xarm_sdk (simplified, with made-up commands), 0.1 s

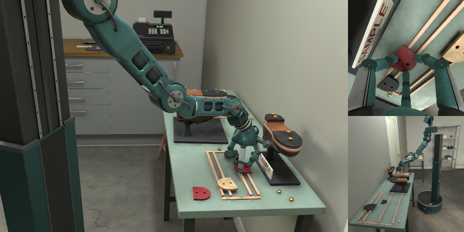R 449 387 33, 1 0 -100, -87 -49 0, 44, tips 0 -30 152, 26 15 153, -27 16 152. Base. Camera 496 -696 657, -26 89 -39, 95 29 3
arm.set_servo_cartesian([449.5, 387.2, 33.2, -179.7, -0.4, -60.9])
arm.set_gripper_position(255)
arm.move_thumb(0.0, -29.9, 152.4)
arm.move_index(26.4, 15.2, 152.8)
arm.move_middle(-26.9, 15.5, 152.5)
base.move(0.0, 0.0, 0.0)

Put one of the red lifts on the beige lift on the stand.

arm.set_servo_cartesian([449.8, 386.7, 40.4, -179.7, -0.4, -60.9])
arm.set_gripper_position(169)
arm.move_thumb(0.0, -21.9, 149.8)
arm.move_index(15.0, 8.8, 148.3)
arm.move_middle(-14.9, 8.5, 147.7)
